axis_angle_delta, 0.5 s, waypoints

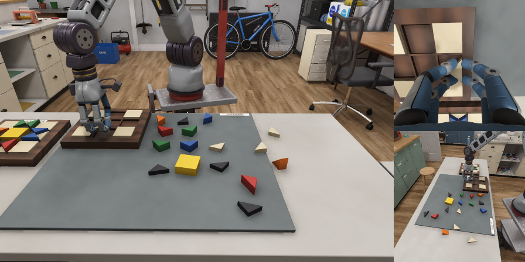R 683 -346 68, 2 6 -100, 96 -27 0, 5, tips 19 -10 146, 18 11 146, -18 11 146, -18 -11 146. Camera 1404 -242 443, -83 22 -50, 26 97 0

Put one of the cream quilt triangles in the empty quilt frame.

position: 0.0 0.0 -1.1; rotation: -0.04 0.33 -0.94 0.1; gripper: 0.0; thumb: -0.2 0.8 -0.4; index: 0.1 -1.2 -0.5; middle: 0.1 -1.1 -0.4; ring: 0.1 1.3 -0.5
